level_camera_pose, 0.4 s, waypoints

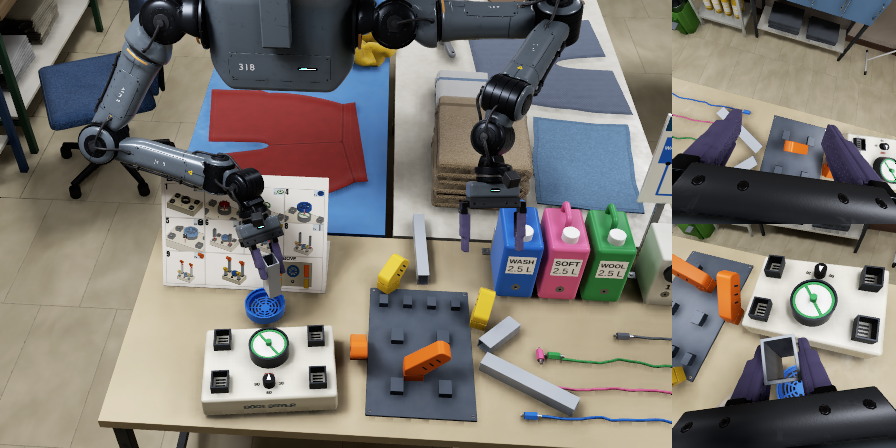R -144 1338 1232, 29 76 -58, -90 0 -44, 33. L 306 1088 1072, 2 79 -62, -100 0 -3, 94. Base. Camera 2383, 0 69 72, 100 0 0
R464835558529576442410500456033 L577772518502579438400500497094 B500500500

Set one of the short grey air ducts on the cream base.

R441834528513576437402501481000
